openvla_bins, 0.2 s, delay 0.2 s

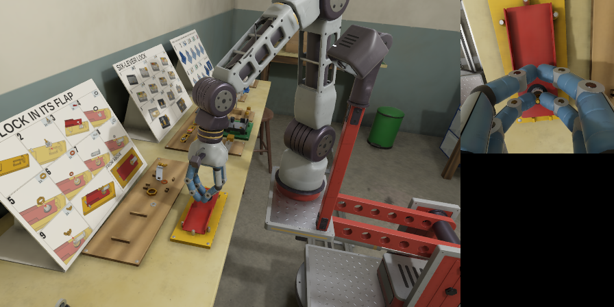R -66 102 782, -12 91 40, -95 -22 21, 0, tips 18 -6 146, 18 7 146, -18 9 147, -18 -9 146. Base. Camera 539, 8 -87 -49

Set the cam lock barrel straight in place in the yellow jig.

128 130 130 122 128 128 0 128 128 128 128 128 128 128 128 128 128 128 128 128 128 128
